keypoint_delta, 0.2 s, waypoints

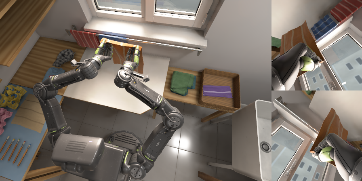R -27 573 484, 24 -27 93, 5 96 26, 0, tips 14 38 125, 18 49 125, 4 47 126, -12 47 122, -28 49 110. L -216 575 541, 24 -26 93, -6 -96 -26, 0, tips 14 -40 125, 22 -48 125, 4 -47 125, -13 -47 122, -28 -49 110. Base. Camera 1887, -6 92 39, 100 7 0

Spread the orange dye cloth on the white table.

R500500500499500499499500499t503526489i501486495m501494497r500501500l500501500 L499500500501499499501499499t503475489i498511495m501506497r500500500l500500500 B500500500
